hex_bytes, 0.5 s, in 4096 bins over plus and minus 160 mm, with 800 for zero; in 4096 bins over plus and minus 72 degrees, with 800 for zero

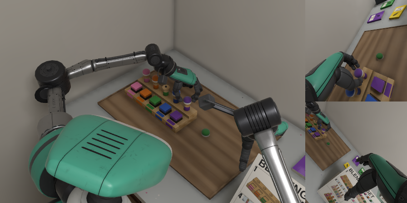R 209 649 542, 1 100 0, 52 0 85, 96, tips 15 -12 123, 21 106 124, 4 106 125, -13 107 122, -28 104 102. L 104 905 991, 6 100 1, -100 6 -7, 31, tips 15 -24 124, 24 -70 125, 6 -71 125, -10 -43 56, -22 -41 51. Base. Camera 1009, -1 68 73, 100 2 0

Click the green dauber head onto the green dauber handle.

8008008008008008000008008008008008008008008008008008008008008008008DC75B70A7F88047FF7B47FF84D8008007BC8008007D580080281284F80381284D800800800
